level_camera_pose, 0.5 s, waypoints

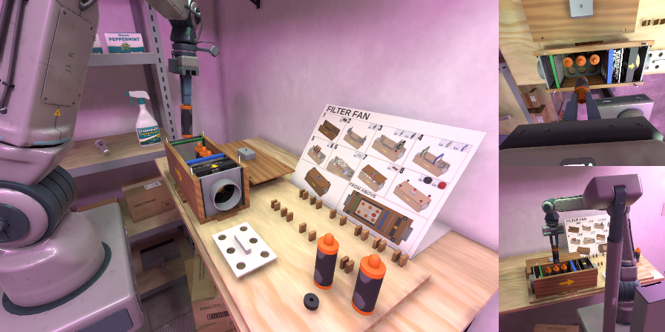R -197 109 721, -11 99 -6, 49 0 -87, 15. Base. Camera 416, -2 42 91, 100 4 0
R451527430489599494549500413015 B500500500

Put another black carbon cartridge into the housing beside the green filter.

R443534439488599493549500413000
